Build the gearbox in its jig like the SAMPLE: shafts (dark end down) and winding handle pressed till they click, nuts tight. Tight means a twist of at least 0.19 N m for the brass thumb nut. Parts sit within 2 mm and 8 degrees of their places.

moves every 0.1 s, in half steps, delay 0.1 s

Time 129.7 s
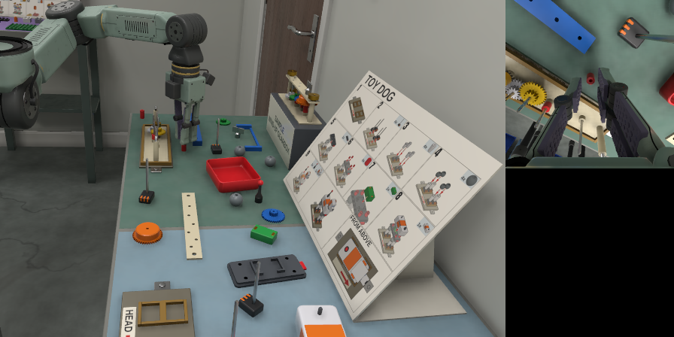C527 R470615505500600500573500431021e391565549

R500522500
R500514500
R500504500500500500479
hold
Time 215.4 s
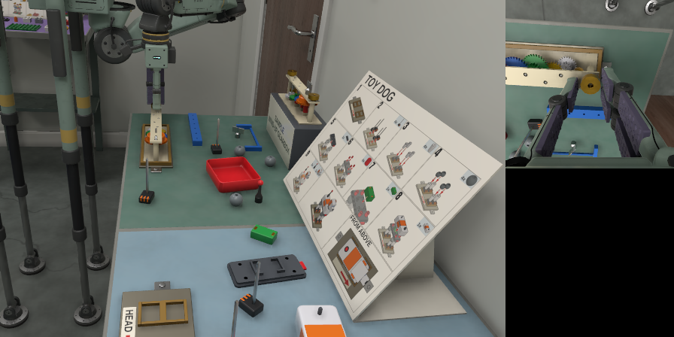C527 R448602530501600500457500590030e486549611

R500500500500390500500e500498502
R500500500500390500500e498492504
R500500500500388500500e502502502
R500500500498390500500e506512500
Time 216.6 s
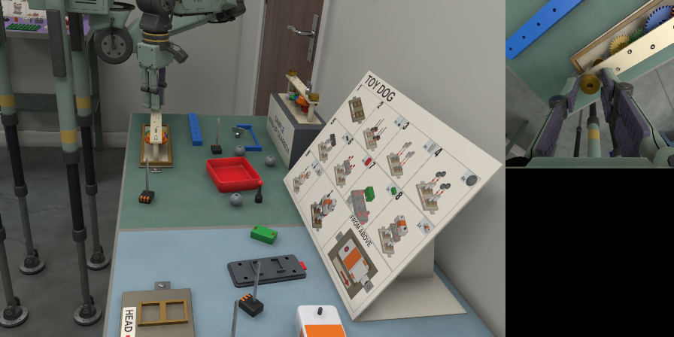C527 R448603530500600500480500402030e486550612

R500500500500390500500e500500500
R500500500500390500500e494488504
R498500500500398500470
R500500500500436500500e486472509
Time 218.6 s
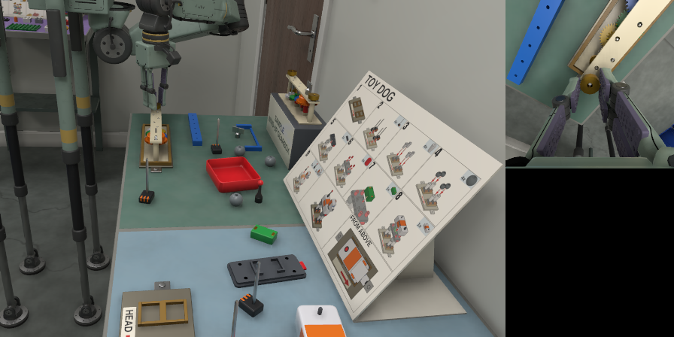C527 R448603530500600500416500445024e490559608

R502500498500618500500e498498498
R500500498500618500500e502504500
R500500498500620500500e498496500
R500500498500618500500e498494500
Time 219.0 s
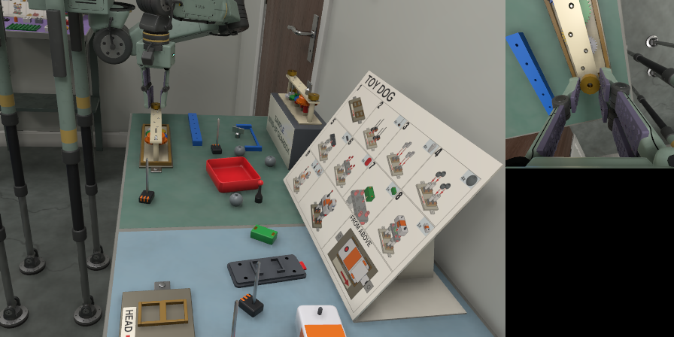C527 R448603530500600500402500520024e490559608

R500500498500618500500e502504498
R500500498500618500500e500500500
R500500498500620500500e498494502
R500500500500616500500e500502498
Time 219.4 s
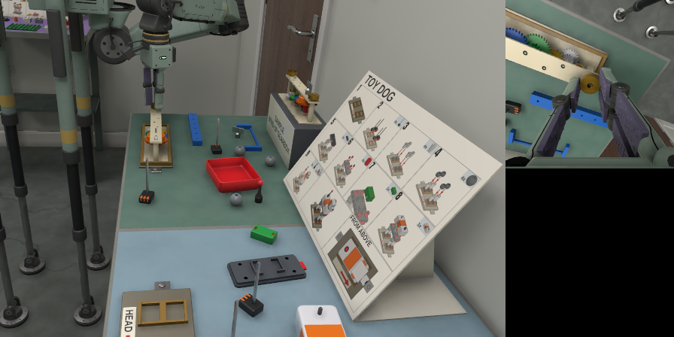C527 R448603530500600500465500594024e490559608

R500500500500618500500e500500498
R500500500500618500500e496492500
R500500500500620500500e502508496
R500500500500618500500e502508496
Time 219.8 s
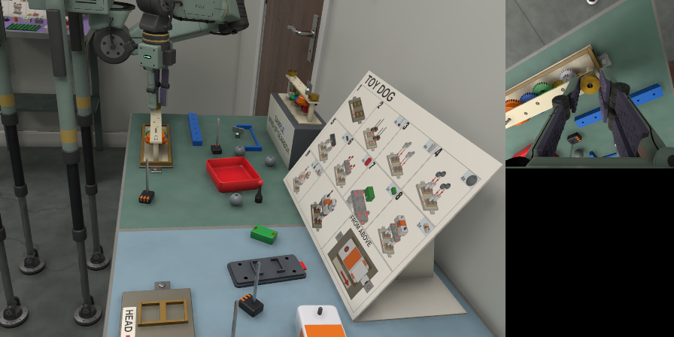C527 R448603530500600500550500587024e490560608

R500500500500620500500e498496498
R500500500500618498500e500500498
R500500500500620498500e500500498
R500500500500618500500
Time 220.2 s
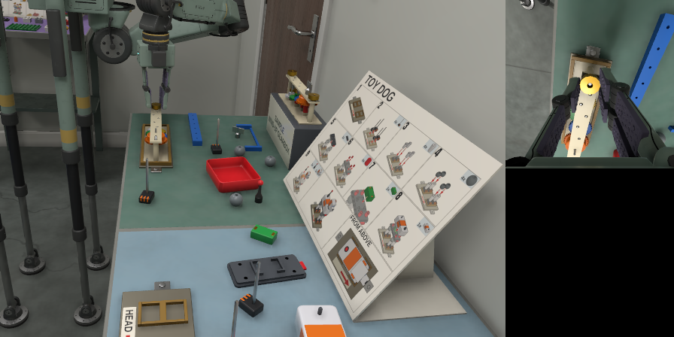C527 R448603530500600500599500516024e491560608

R500500500500612500500e513542483
R500500500500570500500
hold
hold
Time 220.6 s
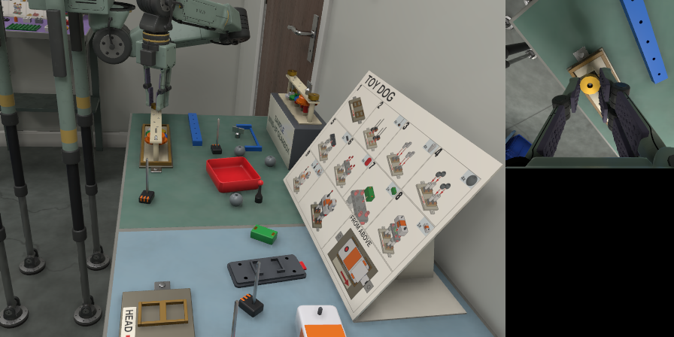C527 R448603530500600500593500463024e492566605

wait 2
R500500500500500498510
R500500500500500498506
R500500500500500500500
hold
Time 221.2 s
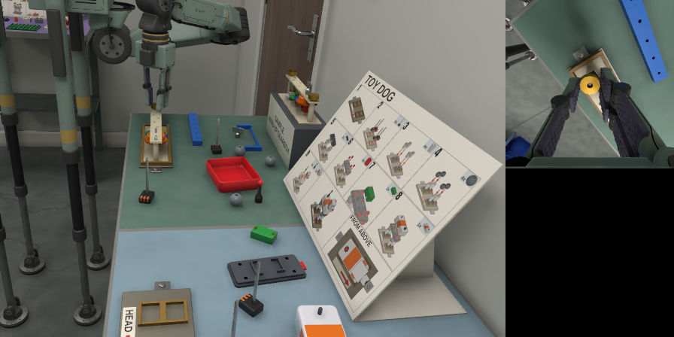C527 R448603530501600500593499463030e492566605

R500500500500492500500
R500500500500454500500
R500500500500416500500
R500500500500398500500
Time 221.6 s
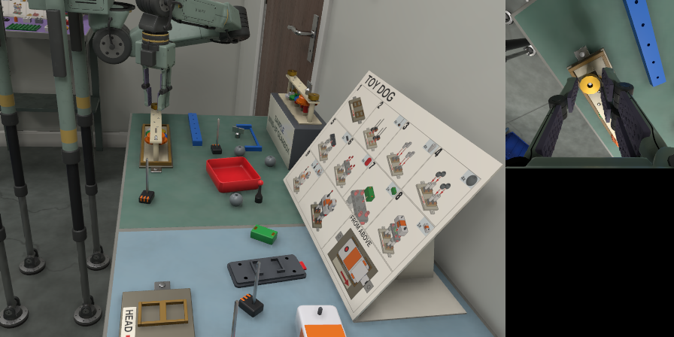C527 R448603530500600500599500486030e491561607

R500500500500394500500
R500500500500392500500
R500500500500392500500e485466513
R502498500498394500500e492484510
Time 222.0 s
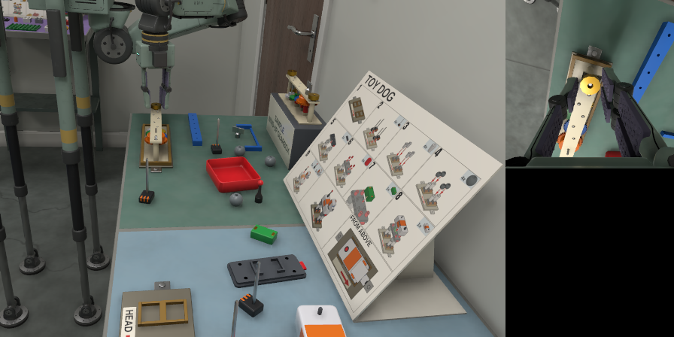C527 R448603530501600501578499562030e487550611

R502500500498394500500e498496506
R500500500498390500500e502506500
R500500500500392502500e500500500
R500500500500392502500e498496502
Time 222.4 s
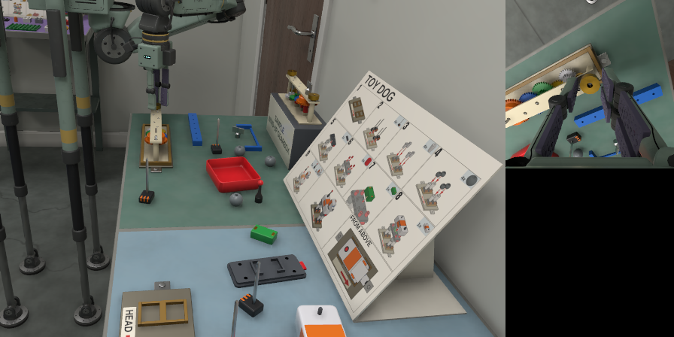C527 R448603530501600500509500600030e486550611

R500500500500392500500e502506498
R500500500500392500500e500500500
R500500500500394500500e498496502
R500500500500390498500e504506498
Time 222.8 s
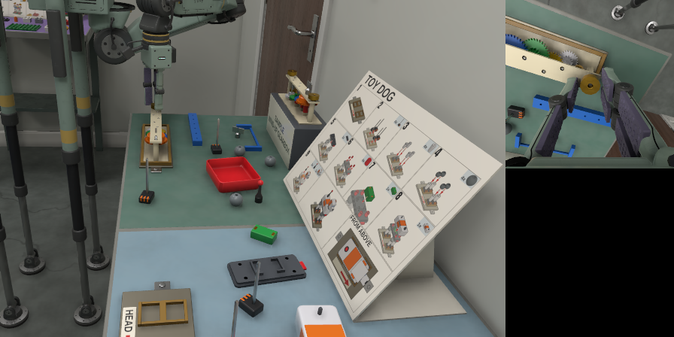C527 R448603530500600500435500576030e486549612

R500500500500390498500e500500500
R500500500500392500500e500496506
R500500500500392500500e504506500
R500500500498394500500e500500502
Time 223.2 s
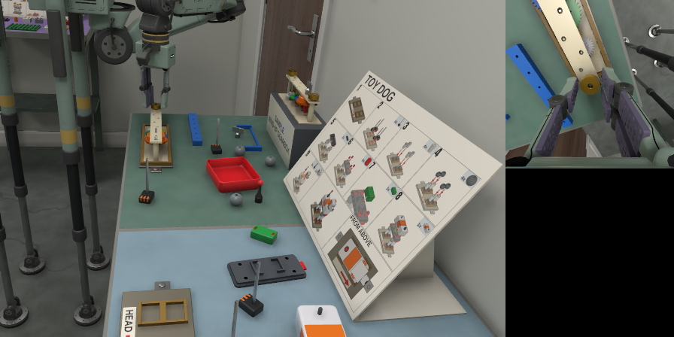C527 R448603530500600500400500504030e487550611

R500500500498400500470e500502502
R500500502500436500500
R500500500500478500500
hold
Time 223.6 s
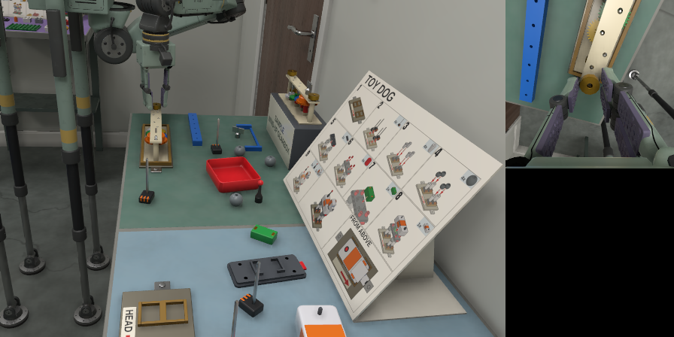C527 R448603530500600500414500448025e486549612

hold
hold
hold
hold
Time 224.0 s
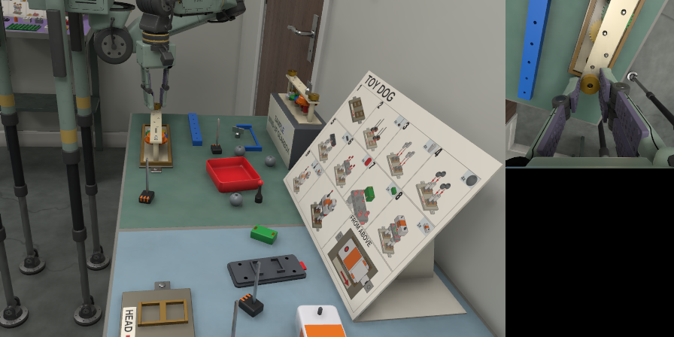C527 R448603530500600500415500448024e486549612

R500500500500508500500
R500500500500548500500
R500500500500592500500e523556477
R500500500502612500500
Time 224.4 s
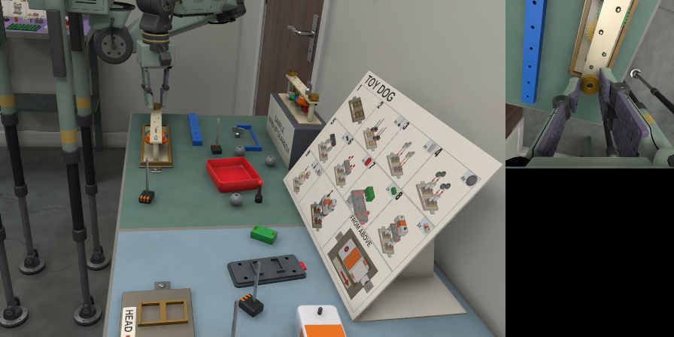C527 R448603530500600500405500470024e489555610

R500500498502618500500e515534485
R500500498500618500500e500500498
R500500500500618500500e498494502
R500500500500618500500e500500500
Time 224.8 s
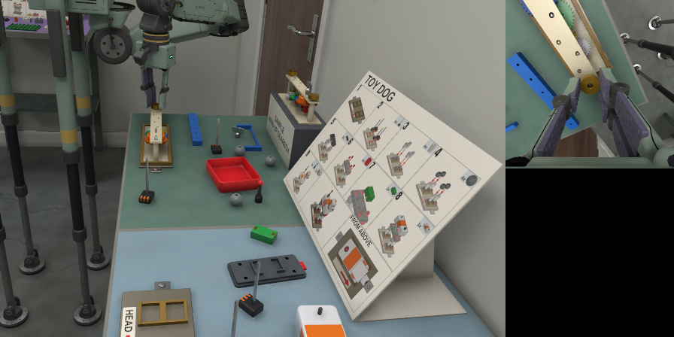C527 R448603530500600500416500554024e490559608

R500500500500620500500e498494502
R500500500500618500500e496494498
R500500500500618500500e500502498
R500500500500616500500e498498498
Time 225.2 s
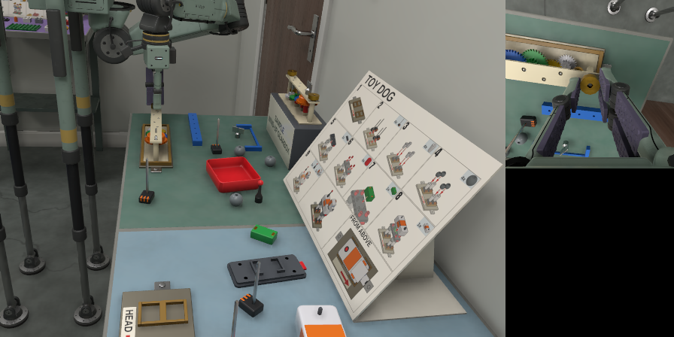C527 R448603530500600500489500599024e490559608

R500500500500616500500e502506498
R500500500500610500500e500502498
R500500500500600500500e496494496
R500500500500592498500e500500498
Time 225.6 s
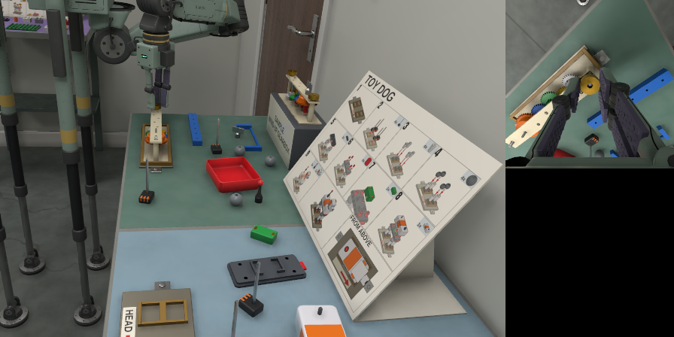C527 R448603530500600500566500576024e490559608

R500500500500588500500e500500500
R500500500500578500500e498496500
R500500500500564500500
R500500500500536500500
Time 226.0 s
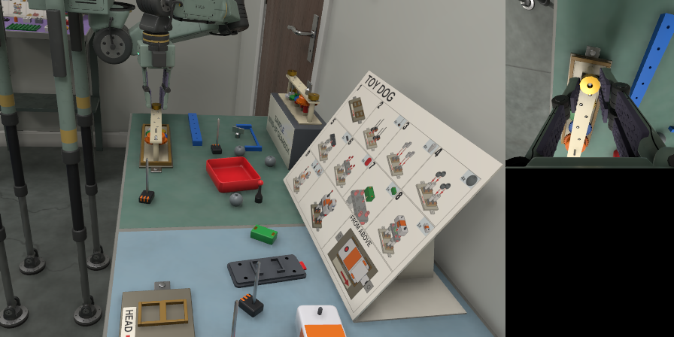C527 R448603530500600500597500525024e491560608

R500500498500514500500
hold
hold
R500500498500502500510
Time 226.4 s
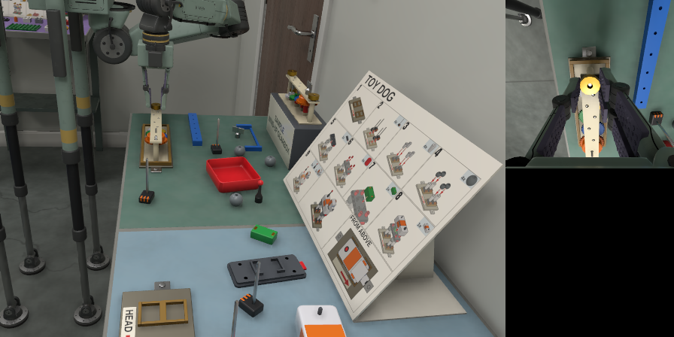C527 R448603530500600500599500515024e491561607

R500500498500502500507
hold
R500500500
R502490502500496500500
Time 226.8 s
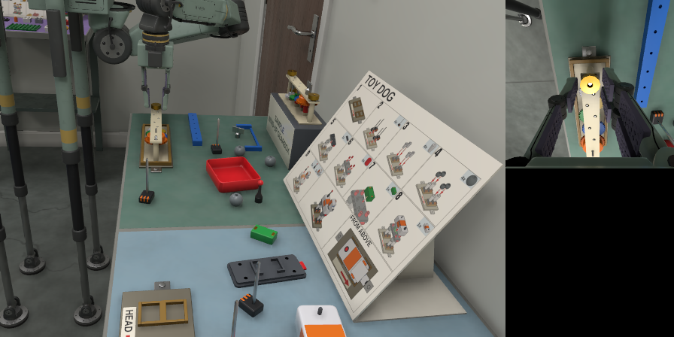C527 R448603530500600500599500514031e491561607

R508474504500492500500
R523464513500480500500
R545466524500460500500
R563472531500446500500e479478565
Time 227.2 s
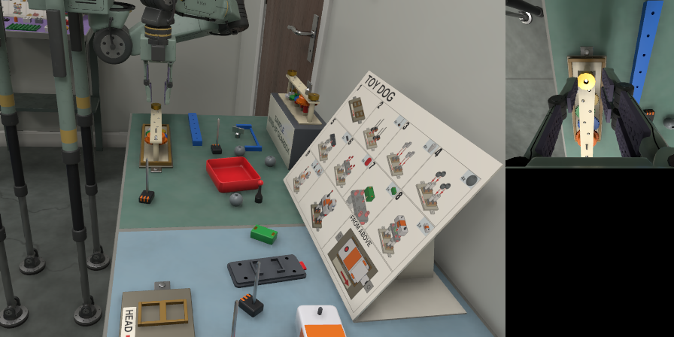C527 R452597532500600500597500525031e489558613

R570478535500438500500e475478569
R572482535500434498500
R574486535500434498500
R576486537500434498500
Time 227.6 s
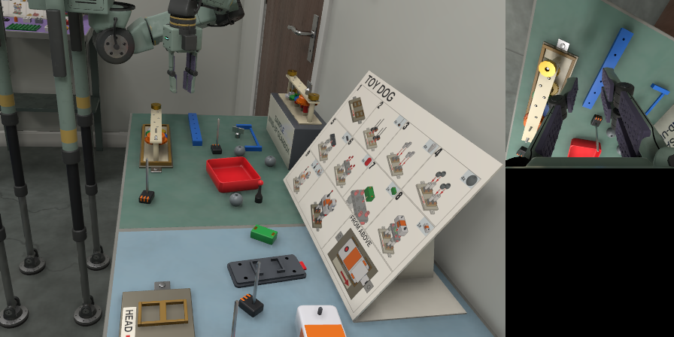C527 R467592540500600500575500567031e483554627

R574486537498436498500
R574486535498434498500
R576486535498432498500
R576484535498434498500
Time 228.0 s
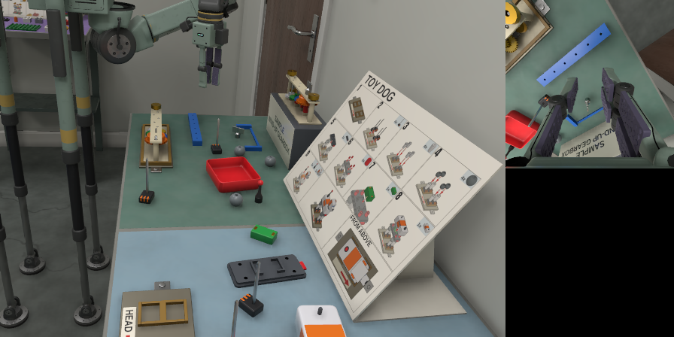C527 R483589548501600499533501594031e478551637

R577484533498436498500
R577486533498436498500e475474517
R577486533498436498500
R581486532498434498500
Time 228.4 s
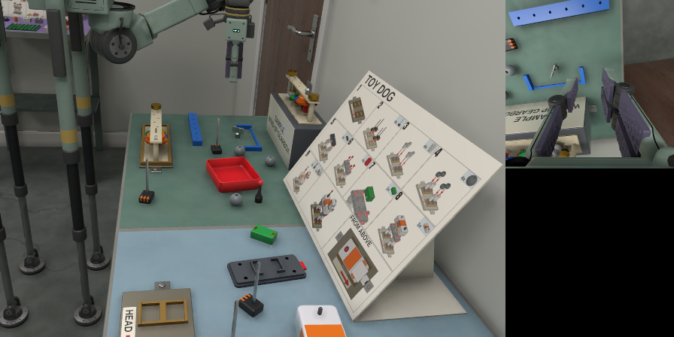C527 R500586555502600498485502599031e473546640

R581488528496436498500
R583490526496436498500
R581490522496438498500e511502486
R583492518498436498500e523516479
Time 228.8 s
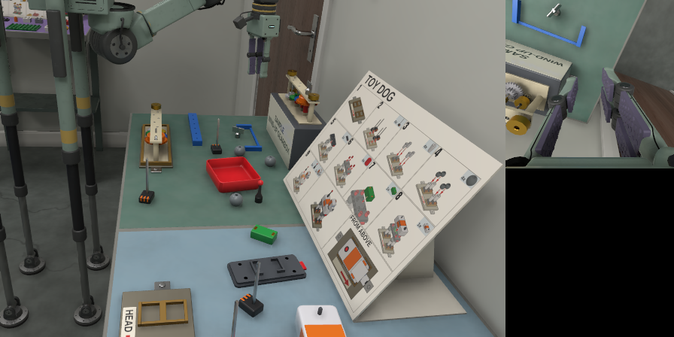C527 R518584561503600497440504580031e473544639

R586496512498436500500
R586502504498438500500
R586504498498438498500
R587510488498438498500
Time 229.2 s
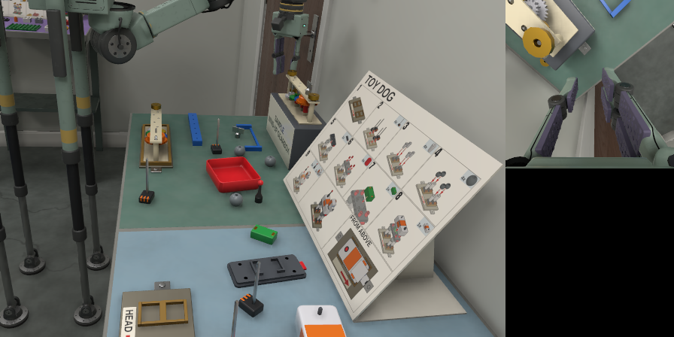C527 R537583564504600497410505542031e478545630

R579518476500440500500
R566528465500446500500
R548538458500458500500
R534546455502468500500
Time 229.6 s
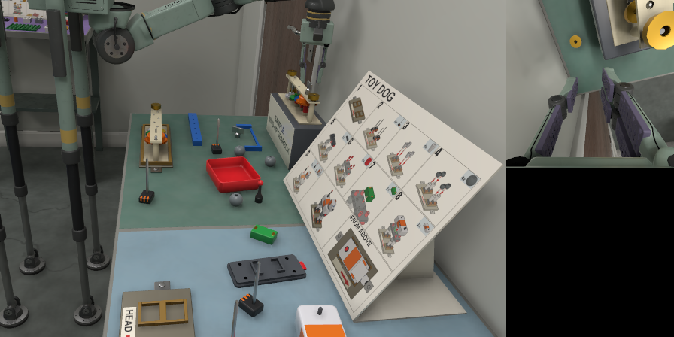C527 R553588559503600499400503500031e485548615

R522548457502478502500
R512544462500488502500
R505532476500494500500
R503518486500498500500
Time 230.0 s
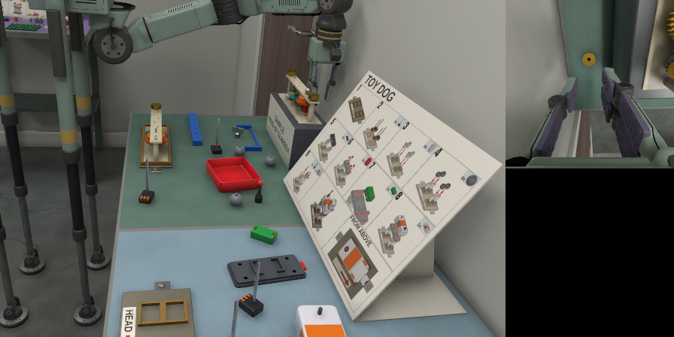C527 R557596551501600500401501486031e488552608

hold
R500502498
hold
hold
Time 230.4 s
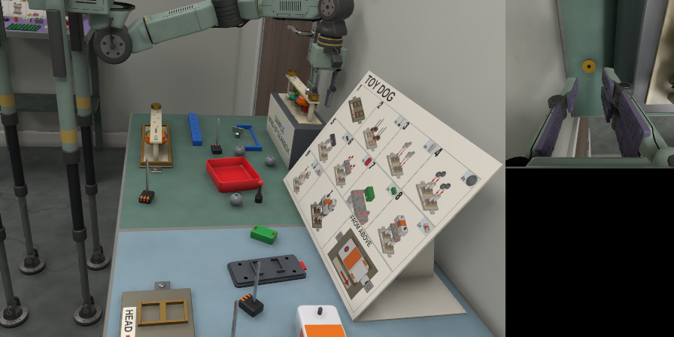C527 R557599549501600500401501485031e489553607

R500516500
R500532500
R502544500
R502546498
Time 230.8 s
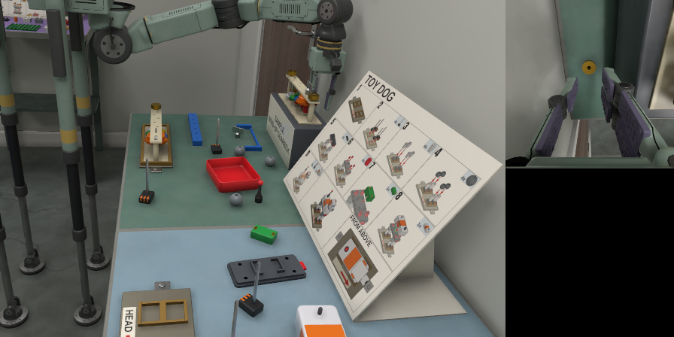C527 R557603550501600500401501485031e489556608

R502546498500502500500
R502544500
R502540500
R500534500
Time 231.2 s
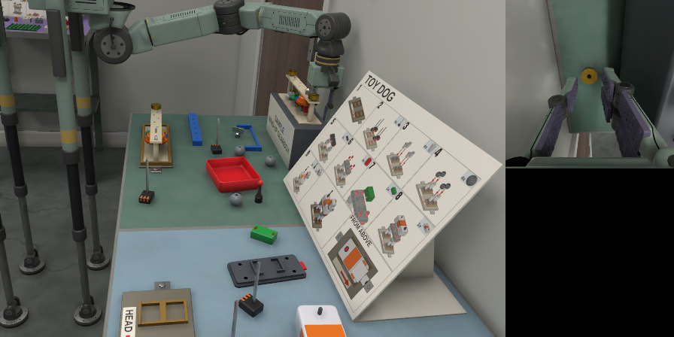C527 R558613549501600500401501486031e490560610

R500526500
R500518500
R500510500
R500504500500500500469
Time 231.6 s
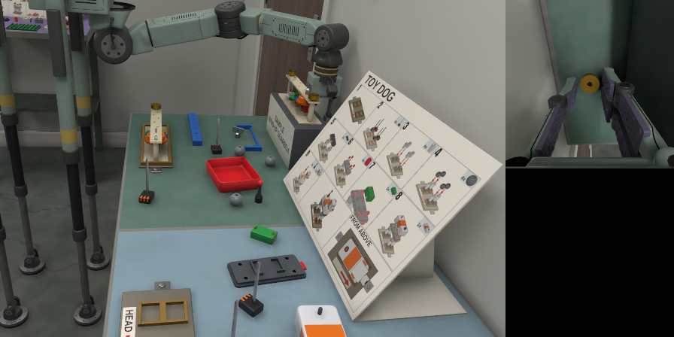C527 R558618549501600500401501486031e491562610

hold
hold
hold
hold
